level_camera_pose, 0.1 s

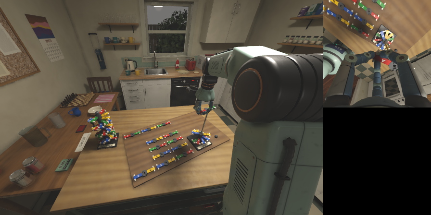R 223 369 495, 0 100 0, 88 0 47, 14, tips 0 -14 146, 13 7 146, -14 8 146. Base. Head -25 35. Camera 1573, 0 57 82, 100 0 0
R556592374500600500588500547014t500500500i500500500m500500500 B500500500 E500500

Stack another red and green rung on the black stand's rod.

R557592374501600500591499542000t500514493i482488488m517489490 E501500
